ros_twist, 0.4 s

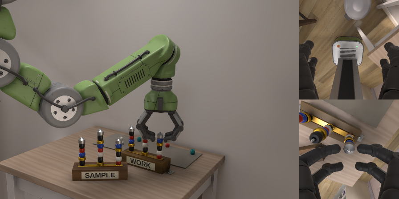R 222 -576 919, 0 0 -100, -25 -97 0, 26, tips 19 -21 131, 18 21 131, -18 18 130, -18 -19 130. L 459 -10 987, 0 0 -100, 0 -100 0, 126, tips 18 74 147, 18 -74 147, -18 -74 147, -18 74 147. Base. Camera -658 -377 1253, 96 -18 -23, -18 -98 3

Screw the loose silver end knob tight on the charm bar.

right_twist: {linear: {x: 0.002, y: -0.025, z: 0.000}, angular: {x: 0.01, y: 0.00, z: 1.39}}
right_gripper: {position: 0.025}
right_thumb: {thumb_x: 0.000, thumb_y: 0.002, thumb_z: -0.002}
right_index: {index_x: 0.000, index_y: 0.000, index_z: 0.000}
right_middle: {middle_x: 0.000, middle_y: 0.000, middle_z: 0.000}
right_ring: {ring_x: 0.000, ring_y: -0.001, ring_z: 0.002}
left_twist: {linear: {x: 0.000, y: 0.000, z: 0.000}, angular: {x: 0.00, y: 0.00, z: 0.00}}
left_gripper: {position: 0.126}
left_thumb: {thumb_x: 0.000, thumb_y: 0.000, thumb_z: 0.000}
left_index: {index_x: 0.000, index_y: 0.000, index_z: 0.000}
left_middle: {middle_x: 0.000, middle_y: 0.000, middle_z: 0.000}
left_ring: {ring_x: 0.000, ring_y: 0.000, ring_z: 0.000}
cmd_vel: {linear: {x: 0.000, y: 0.000}, angular: {z: 0.000}}
